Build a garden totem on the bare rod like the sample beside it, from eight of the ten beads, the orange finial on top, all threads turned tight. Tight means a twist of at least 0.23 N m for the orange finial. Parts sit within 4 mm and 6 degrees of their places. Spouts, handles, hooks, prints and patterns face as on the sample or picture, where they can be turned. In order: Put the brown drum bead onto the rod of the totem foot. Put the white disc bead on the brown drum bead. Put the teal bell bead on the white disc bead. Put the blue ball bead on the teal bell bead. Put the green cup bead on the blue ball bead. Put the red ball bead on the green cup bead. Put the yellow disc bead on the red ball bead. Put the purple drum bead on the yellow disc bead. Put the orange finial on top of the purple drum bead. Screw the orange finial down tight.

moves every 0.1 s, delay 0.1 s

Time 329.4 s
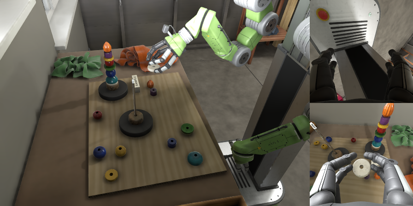C541 R500622448424560475469500595015t518483643i518513643m482531646r482470647e598637494 L609744430524582551480453586126t518574647i518426647m482426647r482574647e650641398

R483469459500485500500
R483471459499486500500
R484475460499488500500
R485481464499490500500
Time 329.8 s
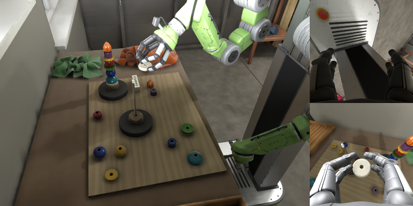C541 R494610432431561461451500587015t518483643i518513643m482531646r482470647e582629484 L609744430524582551480453586126t518574647i518426647m482426647r482574647e650641398

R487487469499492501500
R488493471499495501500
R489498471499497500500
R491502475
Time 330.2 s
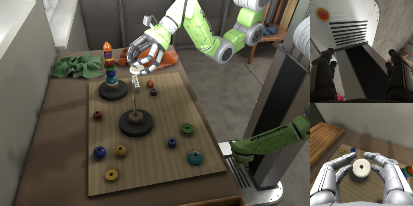C541 R487604416436560453441500580015t518483643i518513643m482531646r482470647e572622476 L609744430524582551480453586126t518574647i518426647m482426647r482574647e650641398

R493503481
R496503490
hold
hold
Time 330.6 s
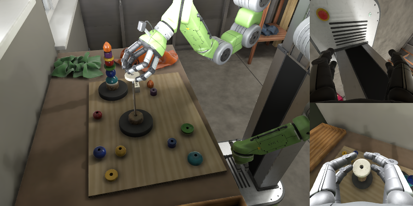C541 R484605408436560452440500580015t518483643i518513643m482531646r482470647e568620472 L609744430524582551480452586126t518574647i518426647m482426647r482574647e650641398

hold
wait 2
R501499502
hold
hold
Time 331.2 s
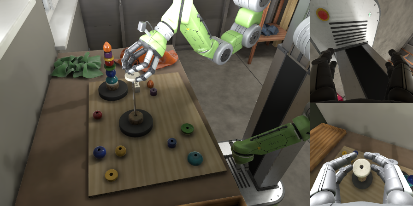C541 R484605409436560452440500580015t518483643i518513643m482531646r482470647e569621472 L609744430524582551480452586126t518574647i518426647m482426647r482574647e650641398

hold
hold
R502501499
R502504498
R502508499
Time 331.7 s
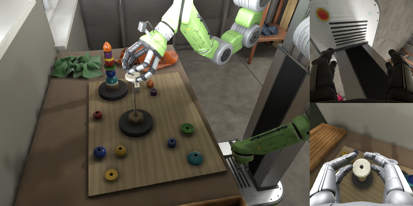C541 R485605409436560452440500580015t518483643i518513643m482531646r482470647e569621472 L609744430524582551480452586126t518574647i518426647m482426647r482574647e650641398

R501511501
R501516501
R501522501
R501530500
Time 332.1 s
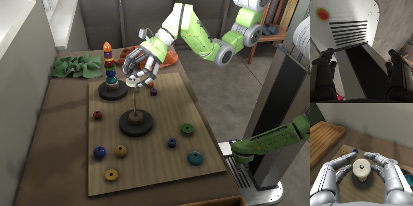C541 R485612408436560452440500580015t518483643i518513643m482531646r482470647e571624474 L609744430524582551480452586126t518574647i518426647m482426647r482574647e650641398

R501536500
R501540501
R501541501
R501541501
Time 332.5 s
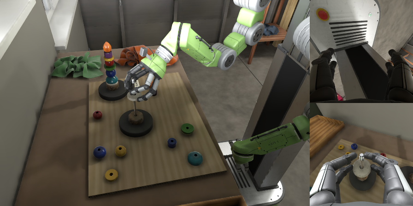C541 R485628408436560452440500580015t518483643i518513643m482531646r482470647e576631477 L609744430524582551480452586126t518574647i518426647m482426647r482574647e650641398

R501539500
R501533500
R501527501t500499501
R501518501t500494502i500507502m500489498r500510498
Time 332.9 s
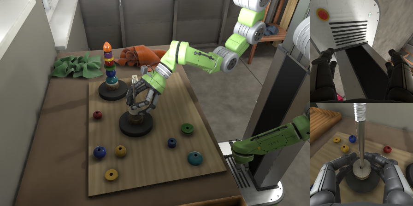C541 R485644408436560452440500580015t518483643i518513643m482531646r482470646e581637481 L609744430524582551480452586126t518574647i518426647m482426647r482574647e650641398

R501510501t500483503i500519504m500502500r500497500
R501504500t500478502i500527503m500510500r500489500
Rt500482501i500522502m500511500r500487500
Rm500510500
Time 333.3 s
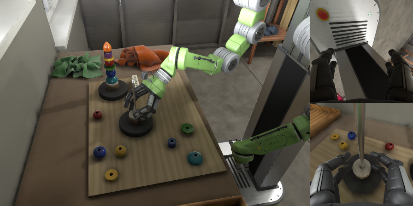C541 R485648408436560452440500580053t518464646i518533646m482536647r482465647e582638482 L609744430524582551480452586126t518574647i518426647m482426647r482574647e650641398

Rm500504500r500495500
Rr500499500
R500499501i500501500
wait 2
R507496505
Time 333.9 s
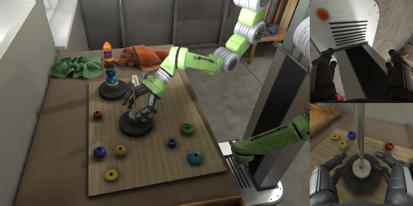C541 R485648409436560452440500580067t518458646i518542647m482542647r482458647e582638482 L609744430524582551480452586126t518574647i518426647m482426647r482574647e650641398

R515492510
R526487513500499500500e518503512
R536486510500498500500t500503500i500497500m500497500r500503500e522503514
R541491495500497501500i500495500m500495500r500504500e521502511
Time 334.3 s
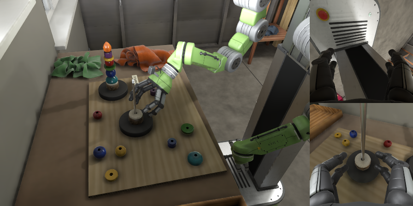C541 R493644413436560451439500580067t518458646i518542647m482542647r482458647e587639485 L609744430524582551480452586126t518574647i518426647m482426647r482574647e650641398

R542498478500496501500t500507500i500489499m500489499r500510499e514502507
R540502467500494500500t500501500i500498500m500498500r500502500e508502502
R538504463499494500500t500499500i500502500m500502500r500499500e504501499
R536505462499494500500e502501496
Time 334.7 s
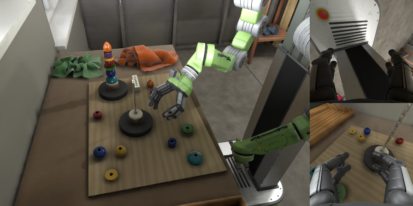C541 R511643402439559447434500575056t518463646i518535646m482536646r482464646e593640489 L609744430524582551480453586126t518574647i518426647m482426647r482574647e651641398

R536505462499494500500i500503500e501501493
R536504463499494500500e500501491
R536505463499494501500e500501489
R534505464499494501500e500501487 Le500499500
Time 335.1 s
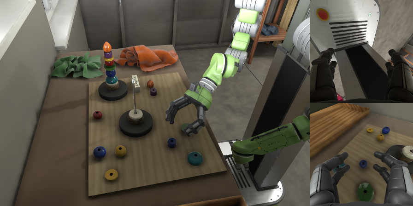C541 R527645386443558442428500570062t518461646i518539646m482539646r482461647e594640486 L609744430524582551480453586126t518574647i518426647m482426647r482574647e651641398

R531504467499494500500
R524503476
R516502485500497500500
R507500493
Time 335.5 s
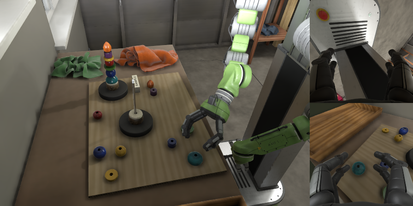C541 R539647373447557438424500565062t518461646i518539646m482539646r482461647e594640480 L609744430524582551481452586126t518574647i518426647m482426647r482574647e651641398

R502500498
hold
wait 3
R499499501
hold
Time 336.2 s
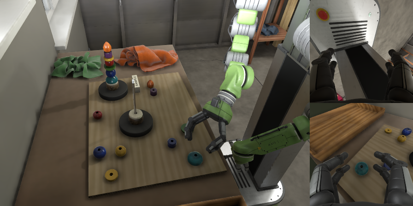C541 R540647372447557437423500564062t518461646i518539646m482539646r482461647e594640479 L609744430524582551480452586126t518574647i518426647m482426647r482574647e651641398

hold
hold
R498506498
R496513496
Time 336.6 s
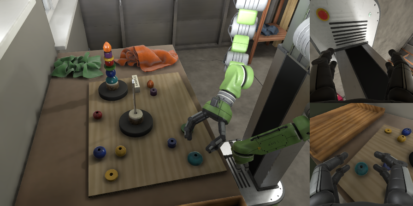C541 R540647372447557437423500564062t518461646i518539646m482539646r482461647e594640479 L609744430524582551480452586126t518574647i518426647m482426647r482574647e651641398

R495518495
R496521495
R497520496
R498517498
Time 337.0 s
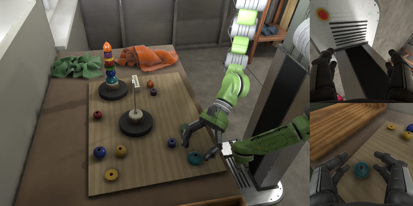C541 R538656369447557437423500564062t518461646i518539646m482539646r482461647e594641479 L609744430524582551480452586126t518574647i518426647m482426647r482574647e651641398

R499514500
R500511501t500503500i500497500m500497500r500503500
R501507501t500508500i500492500m500492500r500508500
R501504501t500512500i500488500m500488500r500512500
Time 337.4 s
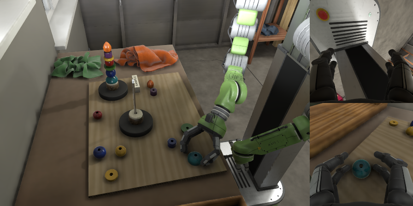C541 R538661369447557437423500564059t518462646i518538647m482538646r482462647e594643479 L609744430524582551480452586126t518574647i518426647m482426647r482574647e651641398

Rt500512500i500488500m500488500r500512500
Rt500512500i500488500m500488500r500508500
Rt500500499i500498499m500496499r500505499
Rt500500498i500496498m500491497r500510497
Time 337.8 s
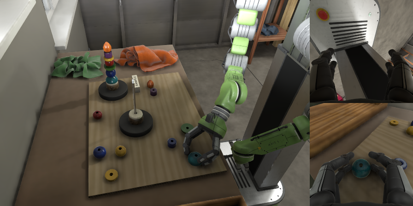C541 R538661369447557437423500564031t518477646i518524647m482531647r482466647e594643480 L609744430524582551481452586126t518574647i518426647m482426647r482574647e651641398

Rt500503498i500492497m500485496r500517496
Rt500507498i500489496m500483495r500519495
hold
Ri500496499m500484496
